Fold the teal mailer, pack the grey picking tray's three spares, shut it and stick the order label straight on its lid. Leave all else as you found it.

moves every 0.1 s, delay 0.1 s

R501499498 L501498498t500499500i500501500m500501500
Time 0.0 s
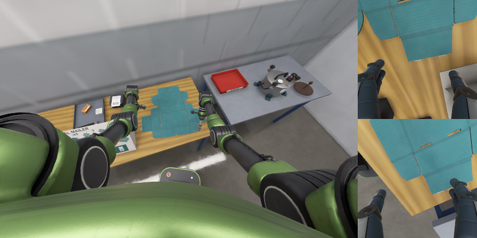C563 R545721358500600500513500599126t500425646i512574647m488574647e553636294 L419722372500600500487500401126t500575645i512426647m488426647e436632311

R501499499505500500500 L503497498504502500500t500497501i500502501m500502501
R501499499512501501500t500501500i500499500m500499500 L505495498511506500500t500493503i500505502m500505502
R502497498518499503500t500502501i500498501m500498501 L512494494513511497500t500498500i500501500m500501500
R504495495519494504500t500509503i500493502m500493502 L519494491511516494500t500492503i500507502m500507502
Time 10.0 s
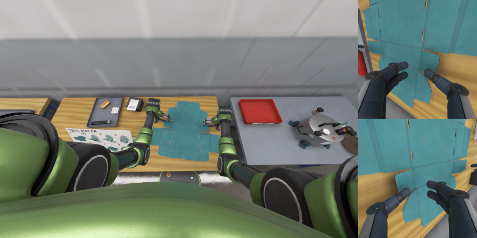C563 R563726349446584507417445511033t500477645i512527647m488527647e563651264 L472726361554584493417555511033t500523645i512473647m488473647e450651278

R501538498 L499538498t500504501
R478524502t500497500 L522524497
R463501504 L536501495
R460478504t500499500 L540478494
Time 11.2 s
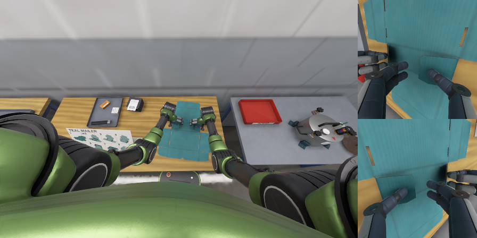C563 R531734353446584507417446511038t500472646i512527647m488527647e554649270 L504734357554584493417554511038t500529646i512473647m488473647e460649282

hold
hold
Rt500498501 Lt500502501
Rt500497501
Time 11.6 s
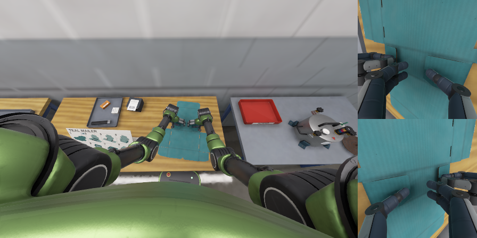C563 R529737354446584507417446511034t500475645i512527647m488527647e553649271 L506736357554584493417554511036t500526644i512473647m488473647e461649284

Rt500496501 Lt500503501
Rt500495501
Rt500494501 Lt500504502
Rt500494502
R500500498t500493502 L499500499t500505502
R507488498 L493488499
R515475497t500493502 L484475500t500506501
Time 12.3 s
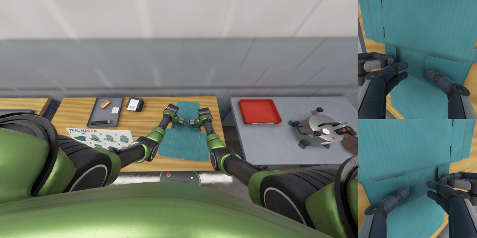C563 R529736353446584507417446511038t500472646i512527647m488527647e554649271 L506736357554584493417554511038t500528646i512473647m488473647e461649283

R526466496t500495501 L474466502
R534467494 L466467503
R541477492t500500499 L458477503t500499500
R545486490t500503499 L454487501t500497499
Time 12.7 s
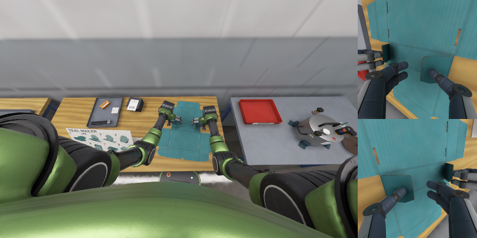C563 R539726352446584507417445511042t500467647i512527647m488527647e557651265 L496726358554584493417555511041t500531646i512473647m488473647e456651278

R541492477t500504499 L454493488
R534495461 L458495471
R525499447t500502500 L462499455t500499500
R519503440 L467502446
